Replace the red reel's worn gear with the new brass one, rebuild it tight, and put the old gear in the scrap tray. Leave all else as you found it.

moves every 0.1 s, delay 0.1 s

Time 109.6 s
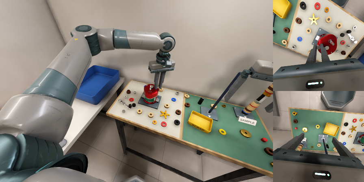C543 R614584319500600500410500544128e653537246 L532607372500600500406500467018e448535362

L499499500500426500500
L499499500500426500500e503491498
L499499500500426500500
L499499500500426500500
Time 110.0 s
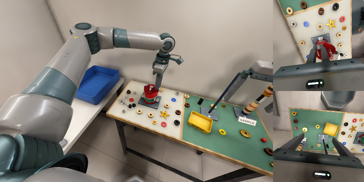C543 R614585319500600500410500544128e653537246 L532608372500600500464500407018e448533362

L499499500500426500500e504491498
L499499500500426500500
L499499499500426500500e505488497
L499499499500426500500
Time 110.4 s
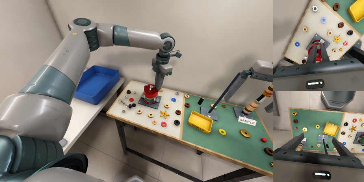C543 R614585319500600500410500544128e653537246 L532607372500600500546500411018e448529361

L499499499500426500500
L499499499500426500500e506489497
L499499499500426500500
L499499499500426500500e507486496
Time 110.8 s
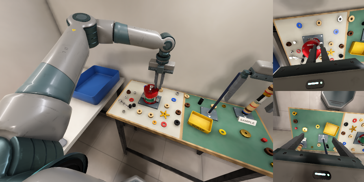C543 R614585319500600500410500544128e653537246 L532607372500600500597500477018e449525360

L499499499500426500500
L499499499500426500500e507486495
L499499499500435500500
L499499499500457500500
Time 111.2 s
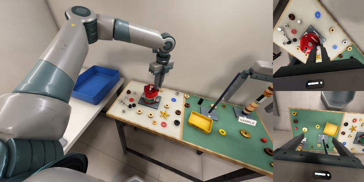C543 R614585319500600500410500544128e653537246 L532607372500600500581500559018e450520358

hold
L499499499500494500500
hold
hold
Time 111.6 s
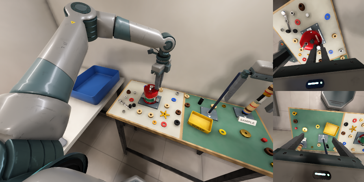C543 R614585319500600500410500544128e653537246 L532607372500600500562500578018e451518357

L499499499500524500510
L499499499500547500508e500511504
L499499499500567500500
L499499500500572500500e500514505
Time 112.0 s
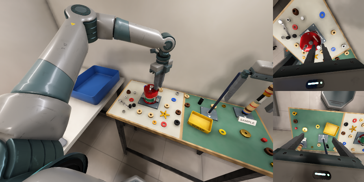C543 R614585319500600500410500544128e653537246 L532607372500600500583500556028e450520358

L500500500500574500500
L499500500500574500500
L499500500500574500500e500514504
L499499499500574500500
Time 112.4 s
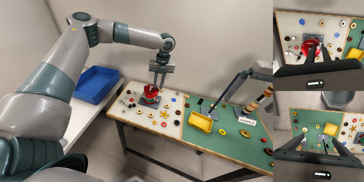C543 R614585319500600500410500544128e653537246 L532608372500600500597500474026e449525360

L499499499500574500500
L499499499501574500500e501512503
L499499499501573500500
L499499499501573500500
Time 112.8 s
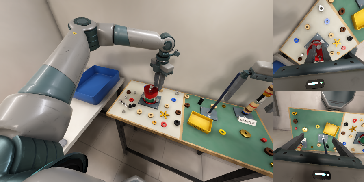C543 R614585319500600500410500544128e653537246 L532608372500600500544500410026e448529361

L499499499500574500500e503512503
L499499499500574500500
L500499500500574500500e502509502
L499500500500574500500
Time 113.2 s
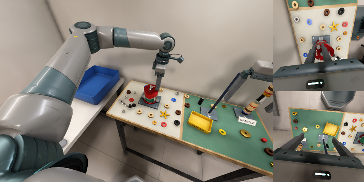C543 R614585319500600500410500544128e653537246 L532608372500600500461500408026e448532362

L499499500500574500500e501507501
L499500499500574500500
L499499499501574500500
L499499499501574500500e502510502
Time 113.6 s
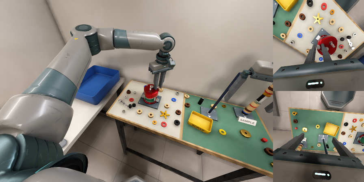C543 R614585319500600500410500544128e653537246 L532607372500600500405500469026e448534362

L499499499500574500500
L499499499500573500500e501506501
L499500499500573500500
L500499500500574500500
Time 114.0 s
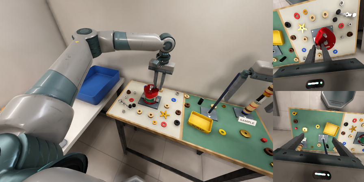C543 R614585319500600500410500544128e653537246 L532608372500600500414500552026e448538363

L500498499500573500500e502508501
L499499500500555500500
L499499499500530500475
L499499499500492500500
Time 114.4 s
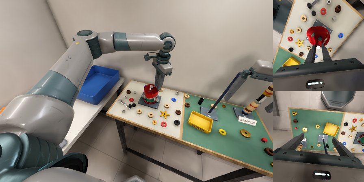C543 R614585319500600500410500544128e653537246 L532607372500600500473500596026e448539363

L499499499500460500500e503498500
L499499500500438500500
L499499500500429500500e502493499
L499499500500427500500
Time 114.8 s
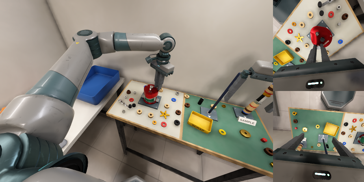C543 R614585319500600500410500544128e653537246 L532608372500600500436500577018e448539363

L499499500500426500500
L499499500501426500500e503494499
L499499500501426500500
L499499500501426500500e501490498
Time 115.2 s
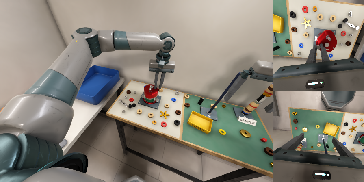C543 R614585319500600500410500544128e653537246 L532607372500600500400500502018e448537363

L499499500500426500500
L499499500500426500500
L499499500500426500500e502491498
L499499500500426500500
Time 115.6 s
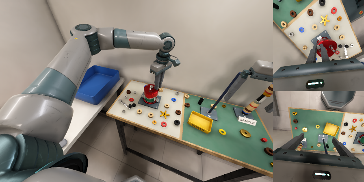C543 R614585319500600500410500544128e653537246 L532607372500600500433500426018e448534362

L499499500500426500500
L499499500500426500500e504491498
L499499500500426500500
L499499500500426500500
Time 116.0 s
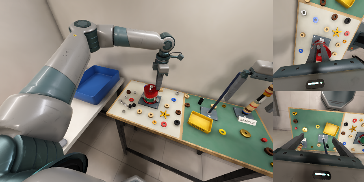C543 R614585319500600500410500544128e653537246 L532607372500600500512500401018e448531361

L499499500500426500500e504488497
L499499499500426500500
L499499499500426500500
L499499499500426500500e506489497
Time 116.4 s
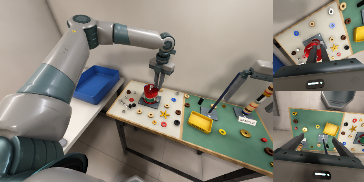C543 R614585319500600500410500544128e653537246 L532607372500600500583500444018e448527360

L499499499500427500500
L499499499500427500500
L499499499500426500500e506488496
L499499499500426500500
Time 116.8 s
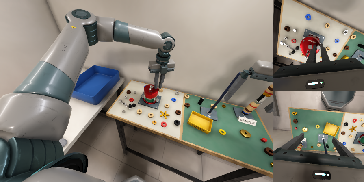C543 R614585319500600500410500544128e653537246 L532607372500600500597500525018e449523359

L499499499500426500500e508485495
L499499499500426500500
L499499500500439500500
L499499500500461500500
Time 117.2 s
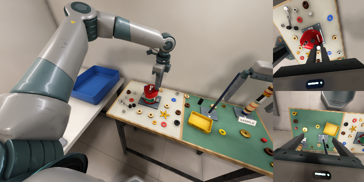C543 R614585319500600500410500544128e653537246 L532607372500600500544500590018e451518357

L499499500500496500510e503499499
L499499500500531500508e500506502
L499499499500556500500
L499499499500569500500
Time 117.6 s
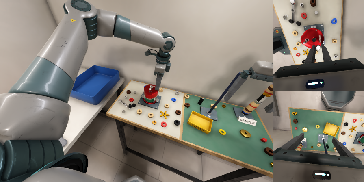C543 R614585319500600500410500544128e653537246 L532607372500600500543500590026e452516357

L499499499500573500500e497517506
L499499499500574500500
L500499499500574500500
L499500499500574500500e499514504
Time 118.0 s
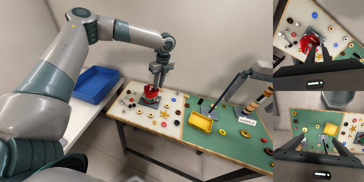C543 R614585319500600500410500544128e653537246 L532607372500600500596500529026e450522359

L499500500500574500500
L499499500500574500500
L499499499500574500500e500514504
L499499499500574500500
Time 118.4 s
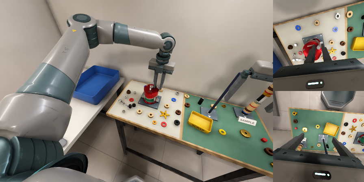C543 R614585319500600500410500544128e653537246 L532607372500600500585500447026e449526360

L499499499500571500500
L499499499500552500500e501509502
L500499499500526500474
L500499499501489500500
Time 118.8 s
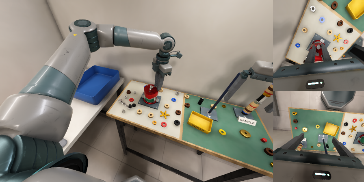C543 R614585319500600500410500544128e653537246 L532607372500600500527500404023e448530361

L500499500501458500500e502493498
L500499500500437500500
L499499500500428500500
L499499500500426500500e504489497
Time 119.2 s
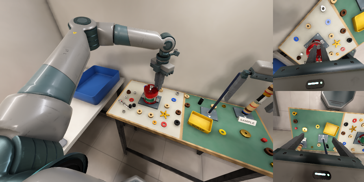C543 R614585319500600500410500544128e653537246 L532607372500600500566500425018e449528361

L499499500501426500500
L499499500501426500500
L499498500501426500500e505488496
L499498500500426500500
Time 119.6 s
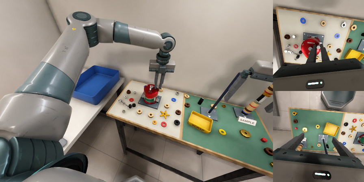C543 R614585319500600500410500544128e653537246 L532607372500600500600500500018e449524360

L499497500500426500500e506484495
L499497500500426500500
L499496500501426500500
L499496499500435500500e507485494
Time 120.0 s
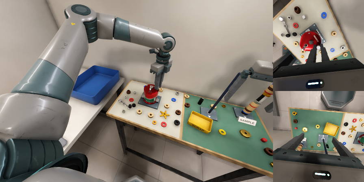C543 R614585319500600500410500544128e653537246 L532607372500600500565500576018e450520358

L499498499501457500500e505491496
hold
hold
L499499500
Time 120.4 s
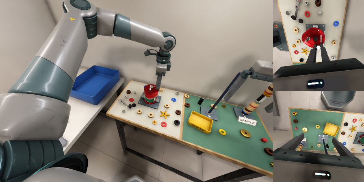C543 R614585319500600500410500544128e653537246 L532606372500600500522500597018e452515356

hold
hold
L499493499
L500487499500502500500
L507486500500504500500
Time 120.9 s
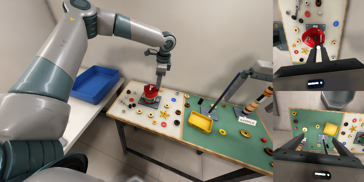C543 R614585319500600500410500544128e653537246 L532606372500600500522500597018e452515356

L516493500500506500500
L529506501500508500500
L540518501500511500500e543518502
L542532502500513500500e547527503
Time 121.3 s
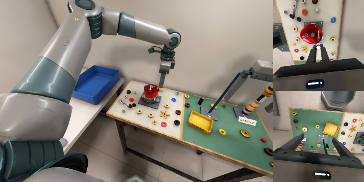C543 R614585319500600500410500544128e653537246 L539604372500600500529500596018e456515356

L539542501500514499500e544532503
L528551501501514499500e533536504
L516555500501514499500e523537505
L506551500501511499500e514535506
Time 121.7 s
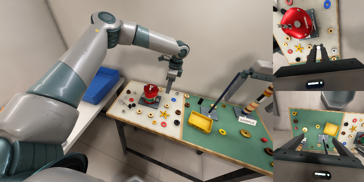C543 R614585319500600500410500544128e652537246 L551618373499600500544501590018e470524357

L501543499e508529505
L499530500500503499500e505520503
L499520499e505515502
L499511500
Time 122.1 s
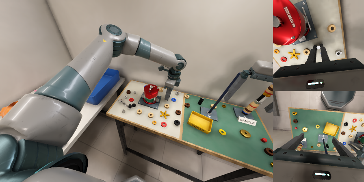C543 R614585319500600500410500544128e653537246 L552633373500600500551500586018e473534359

hold
hold
hold
L499500500500500500510
hold
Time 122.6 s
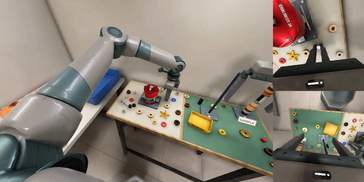C543 R614585319500600500410500544128e653537246 L552635373500600500552500586018e474536359

hold
hold
L499495499
L499486499
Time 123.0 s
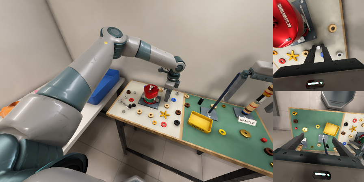C543 R614585319500600500410500544128e652537246 L552635373500600500552500586028e474536359

L499474499500506500500
L498458499500518500500
L496446499500531500500e491478497
L491438499500540500500e486475497
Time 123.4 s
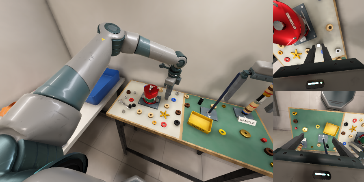C543 R614585319500600500410500544128e652537246 L552626373500600500561500580028e472533359

L483439498500545500500e478476498
L470445498500548500500e467478500
L457453499500549500500e456482501
L447464498500547500500
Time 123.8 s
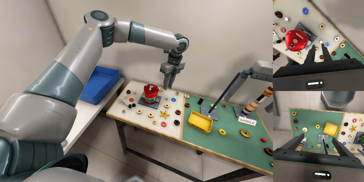C543 R614585319500600500410500544128e652537246 L546607373500600500592500539028e465524358

L444474498500544501500
L447485498500541501500
L456499498500538501500
L471516498499532501500e475515504
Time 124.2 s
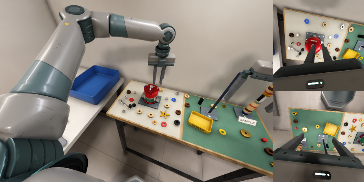C543 R614585319500600500410500544128e653537246 L529598372500600501599500489028e447520358

L484527498499523501500e490517505
L494528499499513501500
L498521499500506500500
L499511499
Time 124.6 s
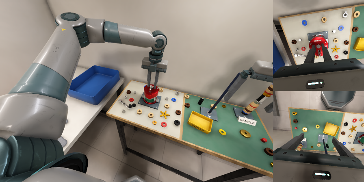C543 R614585319500600500410500544128e653537246 L523606372500600500593500464028e440525359

hold
hold
hold
L500499499500499500472
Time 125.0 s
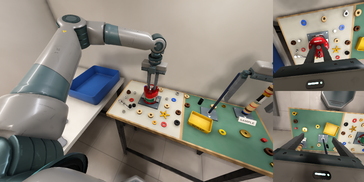C543 R614585319500600500410500544128e653537246 L523608372500600500593500463028e439527360

hold
hold
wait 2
L499494500
L499488500
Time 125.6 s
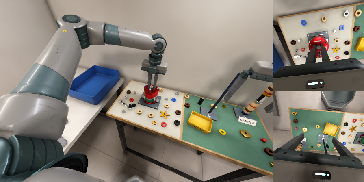C543 R614585319500600500410500544128e653537246 L523608372500600500593500463019e440527360

L499478500
L499469499
L499461499
L500456499e502479493
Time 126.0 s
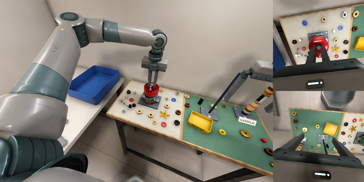C543 R614585319500600500410500544128e653537246 L523603372500600500593500463019e439524359

L500458499
L499464499
L499476499
hold
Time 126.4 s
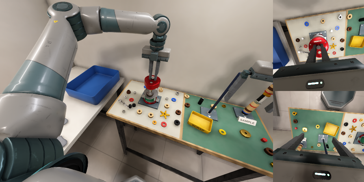C543 R614585319500600500410500544128e653537246 L523589372500600500593500463019e439517357

hold
hold
R490500504500500500460 L496493502
R479501509500500500460 L492487508
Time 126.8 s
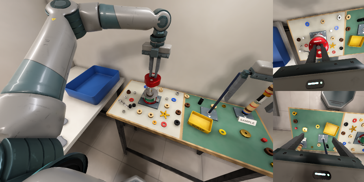C543 R614585319500600500410500544128e653537246 L523586372500600500593500463019e439516356

R462502517500499500460 L482487519
R449503523500499500462 L471493530
R440504528500498500500e472495548 L462500541e478510501
R436504530 L457502547e477509500
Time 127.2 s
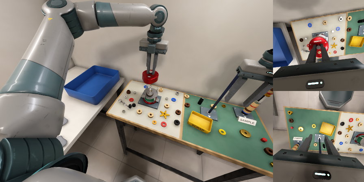C543 R604586324500600500410500543050e648537255 L518583377500600500593500463019e435516356

R436504530 L454503550
R436504529501499500500 L454502549
R437504529 L455502549
R437504529501498500500 L457502547
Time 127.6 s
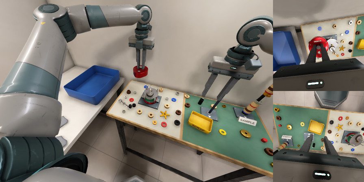C543 R583587334500600500409500542050e637535271 L504584393500600499593499463019e427520356

R437504529 L464501540e494508501
R437505529500498501500 L472501530
R437504529 L484499517
R438504529501498501500
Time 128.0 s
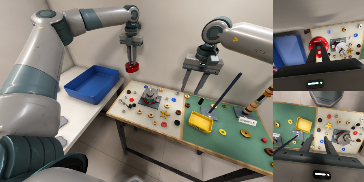C543 R562589344500600500409501540050e622535286 L491585407501600499593499463019e423523356

R438504529
R438504528501498500500
R438504528
R440504527
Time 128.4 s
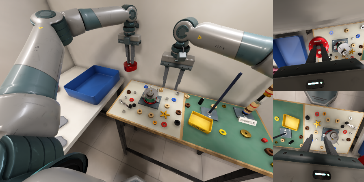C543 R541591354500600499408500539050e603535298 L489585410500600500593500463019e423523356

R449504523501499500500
R461502517
R478501510
hold
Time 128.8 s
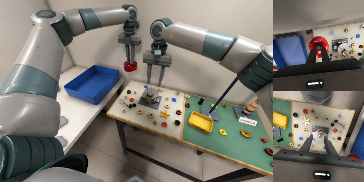C543 R523592362500600499407501537050e585535305 L490585409500600500593500463019e424523355

hold
hold
hold
hold
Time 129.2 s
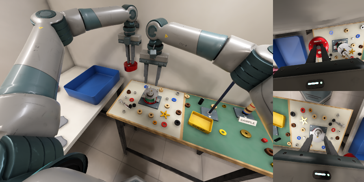C543 R520592364500600500407500537050e582535306 L490585409500600500593500463019e423523356

hold
hold
R502499498 L501498498
hold
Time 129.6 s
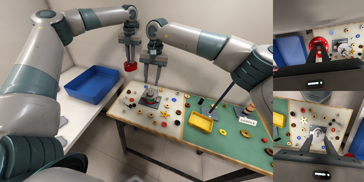C543 R520592364500600500407500537050e582535306 L490585409500600500593500463019e423523356

hold
L501498498
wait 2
R501506498500500500479
R502514498
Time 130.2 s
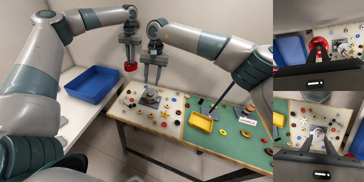C543 R521593364500600500407500537050e582536306 L490585409500600500593500463019e423523356

R502525498
R502532498
R501535498
R501533498e503518501
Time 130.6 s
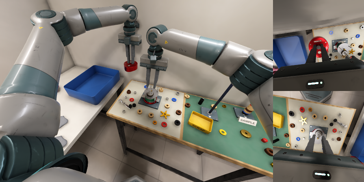C543 R521599364500600500407500537029e583540306 L490585409500600500593500463019e423523356

R500527499
R500519499
R500511499
hold
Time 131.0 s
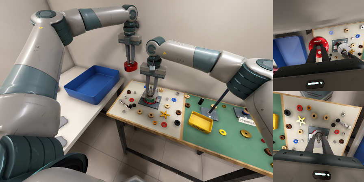C543 R521610364500600500407500537029e584545307 L490585409500600500593500463019e423523356

hold
hold
R501498498500500500471
hold
